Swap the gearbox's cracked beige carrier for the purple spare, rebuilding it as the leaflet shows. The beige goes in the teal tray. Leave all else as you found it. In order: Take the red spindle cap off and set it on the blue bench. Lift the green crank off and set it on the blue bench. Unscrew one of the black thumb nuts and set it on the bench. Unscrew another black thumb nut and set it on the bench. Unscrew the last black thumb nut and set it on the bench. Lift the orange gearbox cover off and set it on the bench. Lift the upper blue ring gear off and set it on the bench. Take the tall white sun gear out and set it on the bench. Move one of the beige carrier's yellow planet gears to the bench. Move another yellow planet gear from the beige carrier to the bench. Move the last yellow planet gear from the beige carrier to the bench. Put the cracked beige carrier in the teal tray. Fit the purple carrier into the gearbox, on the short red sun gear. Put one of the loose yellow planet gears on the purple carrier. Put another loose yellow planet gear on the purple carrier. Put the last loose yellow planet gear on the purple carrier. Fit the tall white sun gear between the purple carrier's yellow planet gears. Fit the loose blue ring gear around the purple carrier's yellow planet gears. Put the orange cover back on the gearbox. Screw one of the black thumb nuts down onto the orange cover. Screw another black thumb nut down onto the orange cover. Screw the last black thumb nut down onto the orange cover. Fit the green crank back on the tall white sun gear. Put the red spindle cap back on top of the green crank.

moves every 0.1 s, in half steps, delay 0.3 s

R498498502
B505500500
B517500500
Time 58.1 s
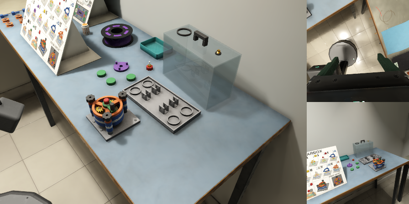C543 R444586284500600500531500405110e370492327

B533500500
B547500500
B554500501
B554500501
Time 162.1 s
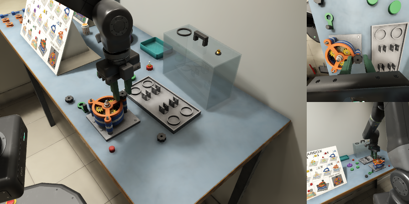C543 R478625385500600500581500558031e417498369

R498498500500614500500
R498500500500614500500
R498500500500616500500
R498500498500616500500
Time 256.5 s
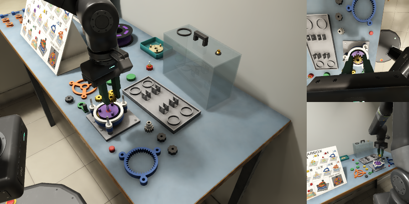C543 R472616371500600499427500431025e407493359

R498500500500500500500
hold
R500502500
R500512500
R500526500
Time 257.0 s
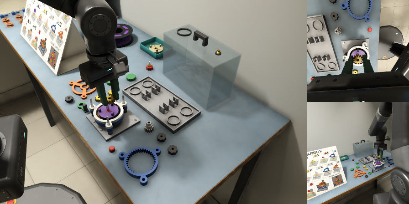C543 R471618371500600500423500436025e407494360

R498540498
R498546498
R498538500
R498526500
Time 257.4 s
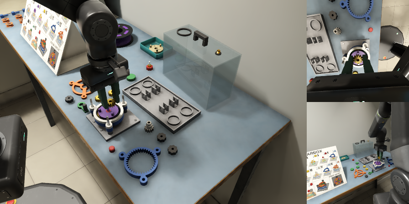C543 R471622371500600500423500436025e409494361

R498518500
R500514500
R500508500
hold
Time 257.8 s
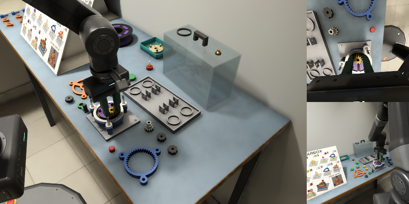C543 R471630371500600500423500436025e416497364

hold
R498498500500500500510
hold
hold
R498500498
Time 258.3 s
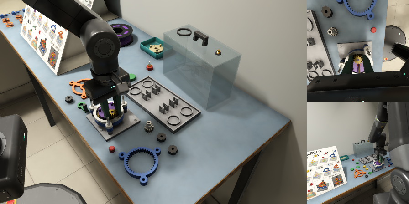C543 R471631371500600500423500436025e417498365

hold
hold
hold
R500486500
R500474500
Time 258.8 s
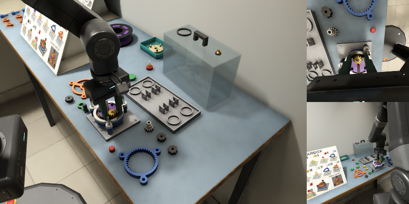C543 R471632371500600500423500436035e417498365

R498460500
R496452500500496500500
R495452505500480500500
R492460513500460500500
R482476532500444500500
